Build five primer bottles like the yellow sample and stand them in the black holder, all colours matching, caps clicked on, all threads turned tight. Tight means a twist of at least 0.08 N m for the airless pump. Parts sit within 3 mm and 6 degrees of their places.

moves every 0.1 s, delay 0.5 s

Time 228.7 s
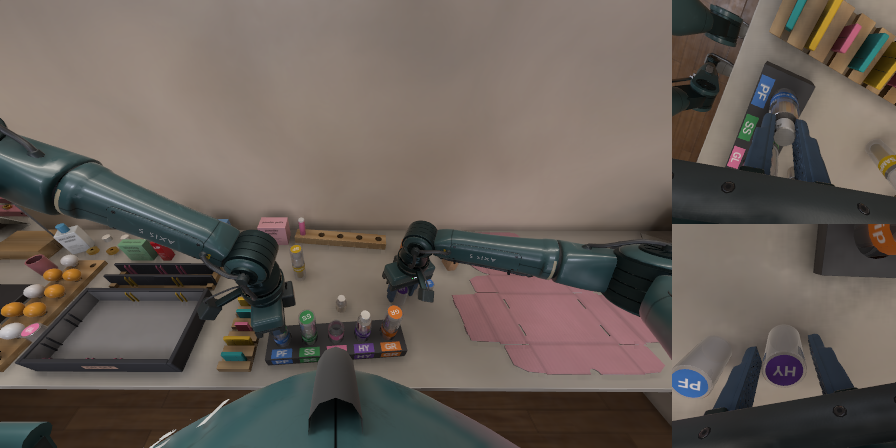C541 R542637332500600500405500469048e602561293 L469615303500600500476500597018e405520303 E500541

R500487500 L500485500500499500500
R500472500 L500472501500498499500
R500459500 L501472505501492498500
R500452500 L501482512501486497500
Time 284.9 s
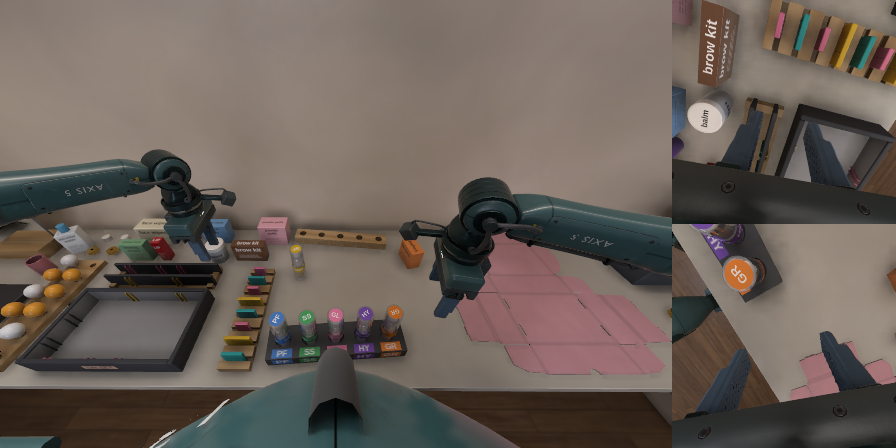C541 R548599310500600499521501598070e617547281 L423602344500600500503500400042e379533284 E500541

hold
hold
hold
hold
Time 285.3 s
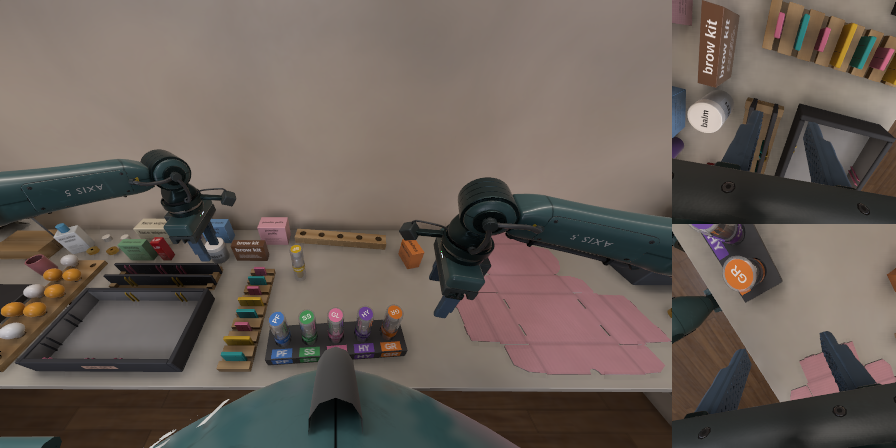C541 R548599310500600499521501598070e617547281 L423602344500600500503500400042e379533284 E500541

done
